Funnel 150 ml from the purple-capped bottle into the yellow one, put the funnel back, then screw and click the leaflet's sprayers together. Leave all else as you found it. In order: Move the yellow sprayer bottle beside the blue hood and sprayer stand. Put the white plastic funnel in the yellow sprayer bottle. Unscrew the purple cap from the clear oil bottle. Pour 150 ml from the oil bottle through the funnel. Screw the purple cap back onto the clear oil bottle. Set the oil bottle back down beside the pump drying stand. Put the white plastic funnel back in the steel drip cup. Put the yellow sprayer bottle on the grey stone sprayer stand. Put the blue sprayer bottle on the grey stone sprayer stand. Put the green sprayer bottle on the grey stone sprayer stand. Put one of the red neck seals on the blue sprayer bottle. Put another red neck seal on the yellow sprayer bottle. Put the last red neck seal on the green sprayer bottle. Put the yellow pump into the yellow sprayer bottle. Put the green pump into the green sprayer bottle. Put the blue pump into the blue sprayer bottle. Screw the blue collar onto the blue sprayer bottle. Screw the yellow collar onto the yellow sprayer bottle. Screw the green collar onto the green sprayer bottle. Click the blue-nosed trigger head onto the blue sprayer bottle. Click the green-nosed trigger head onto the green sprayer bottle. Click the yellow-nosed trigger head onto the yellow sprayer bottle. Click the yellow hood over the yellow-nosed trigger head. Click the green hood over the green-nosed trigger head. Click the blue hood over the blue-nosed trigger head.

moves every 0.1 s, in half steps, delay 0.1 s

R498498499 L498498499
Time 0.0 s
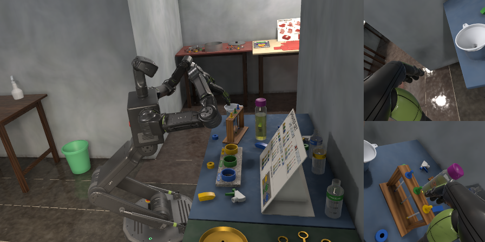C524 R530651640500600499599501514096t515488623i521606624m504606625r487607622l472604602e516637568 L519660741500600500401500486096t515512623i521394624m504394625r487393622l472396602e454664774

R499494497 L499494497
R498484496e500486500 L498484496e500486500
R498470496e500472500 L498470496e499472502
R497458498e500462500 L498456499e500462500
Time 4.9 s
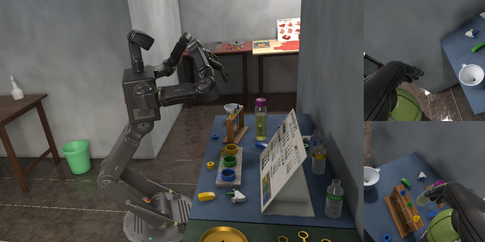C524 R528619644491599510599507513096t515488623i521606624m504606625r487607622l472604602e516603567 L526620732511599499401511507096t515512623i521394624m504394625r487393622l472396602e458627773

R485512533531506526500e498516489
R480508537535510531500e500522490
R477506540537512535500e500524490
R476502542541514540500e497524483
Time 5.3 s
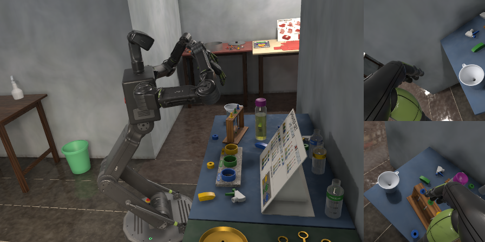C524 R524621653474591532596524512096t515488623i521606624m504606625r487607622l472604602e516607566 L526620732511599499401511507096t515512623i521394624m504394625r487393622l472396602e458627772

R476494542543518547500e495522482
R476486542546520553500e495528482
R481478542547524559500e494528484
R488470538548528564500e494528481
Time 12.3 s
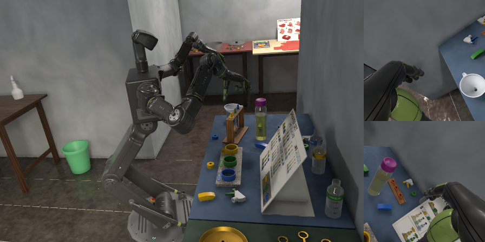C524 R551620582511599503595489528096t515488623i523606624m506606625r490540566l479539560e487618523 L540620726511599498402511513096t515512623i521394624m504394625r487393622l472396602e472628771

B553491455
B555491452
B555491452
B552491455
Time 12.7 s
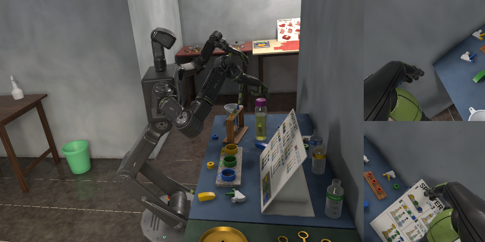C524 R566621564510599502598490515096t515488623i523606624m506606625r490540566l479539560e493618514 L575620708510599497404511527096t515512623i521394624m504394625r487393622l472396602e511628762

B548492459
B541493465
B531495473
B521497481
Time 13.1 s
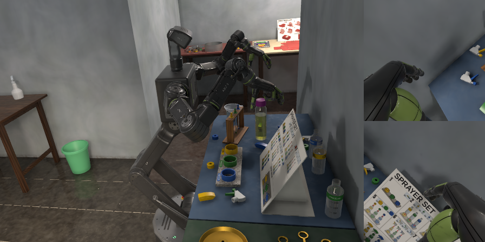C524 R576621546510599501599490503096t515488623i523606624m506606625r490540566l479539560e496618506 L601620688509599496408510538096t515512623i521394624m504394625r487393622l472396602e545627749

B509499491
hold
hold
hold
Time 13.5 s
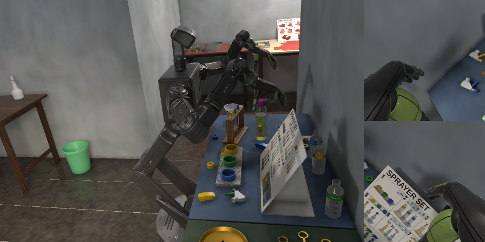C524 R576620543511599500599489501096t515488623i523606624m506606625r490540566l479539560e497618503 L604620684510599496409511540096t515512623i521394624m504394625r487393622l472396602e554627745

hold
hold
hold
hold
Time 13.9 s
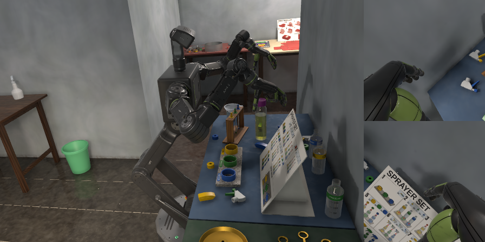C524 R577621543510599500599490501096t515488623i523606624m506606625r490540566l479539560e497618503 L605620684510599496409511540096t515512623i521394624m504394625r487393622l472396602e554628745

hold
hold
R514486500502514501500t500503501i500496501m500496500
R537474499502528501500t500512501i500485501m500488500
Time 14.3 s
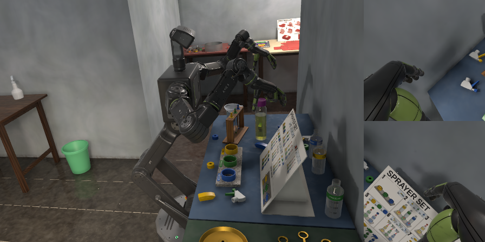C524 R576620543510599500599490500096t515488623i523605624m506606625r490540566l479539560e497618503 L605620685510599496409511540096t515512623i521394624m504394625r487393622l472396602e554627745

R558462501502542504500m500488500
R573458499504552505500t500512500i501489500m500488500
R589464501502556504500t500511500i501489500m500488500e596446551
R602476500502556504500t500513500i500488500m500488500e592444561
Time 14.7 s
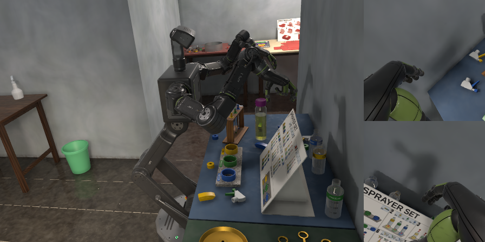C524 R591613543507600500594493467073t515502624i524589626m506591625r490540566l479539560e515614510 L605620684510599496409511540096t515512623i521394624m504394625r487393622l472396602e554628745

R612490496501554503500t500513500i500489500m500488500e592458571
R612510496501550503500t500510500i500495500m500494500e589474578
R599540497501546503500t500503500i500496500m500495500e572492571
R577572497501542503500t500502500m500496500
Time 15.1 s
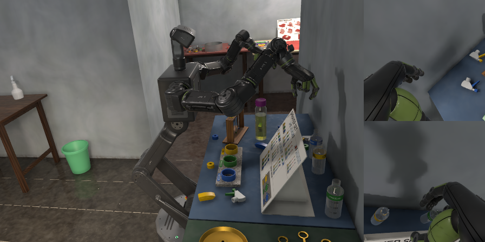C524 R614613542503600499575497434047t515516624i524577626m506579625r490540566l479539560e534604524 L605620685510599496409511540096t515512623i521394624m504394625r487393622l472396602e554627745

R557598495500536500500t500502500i500497500m500497500
R545614494500534500500t501513498i499493499m500494498r500500498l500501498
R538620494500532500500t500504500i500498500m500498500r500500499l500501500
R534614497502528501500t500498500i500502500m501501500
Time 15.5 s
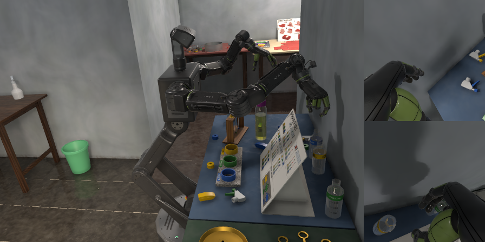C524 R627634542501600499554499416034t516523624i523571625m506573624r490540565l479539559e544611535 L605620685510599496409511540096t515512623i521394624m504394625r487393622l472396602e554627746

R528596498502524501500t499494501r500500501l500500501
R518570498500518500500m500502500
R508538498498510499500
hold
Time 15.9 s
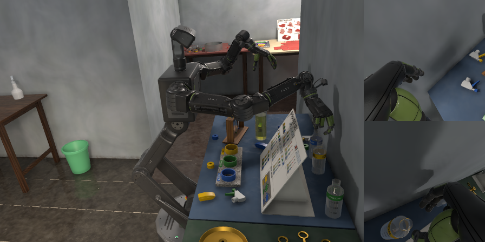C524 R632654542499600500540500408042t515519624i524575625m506575625r490540566l479540560e549619543 L605620685510599496409511540096t515512623i521394624m504394625r487393622l472396602e554627746

R497498498500500500500
Re500490500
hold
hold
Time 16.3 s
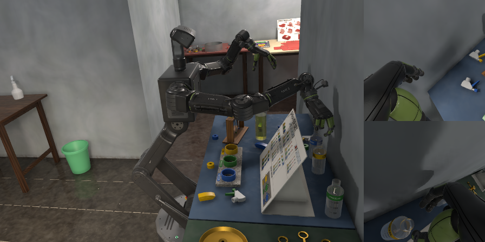C524 R633654542500600499540500408042t515518625i524575625m506576625r490540566l479540560e549619543 L605620685510599496409511540096t515512623i521394624m504394625r487393622l472396602e554627746

R497508501
R496522499
R495538497
R495548497
